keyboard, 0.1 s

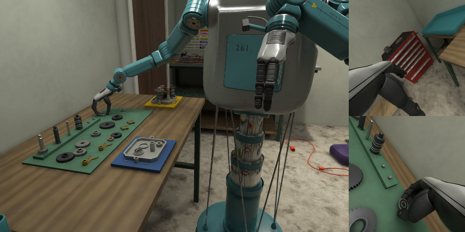R -388 448 1200, -2 100 0, -99 -2 -12, 28, tips 15 24 124, 24 67 126, 6 67 125. L 195 156 511, 0 100 0, 40 0 91, 96, tips 15 12 123, 21 -106 124, 4 -106 125. Base. Camera 471, -1 37 93, 100 2 0

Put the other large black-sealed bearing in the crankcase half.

R> x16 thumb 0 2 0 index -1 -2 -1 middle 0 -1 -1
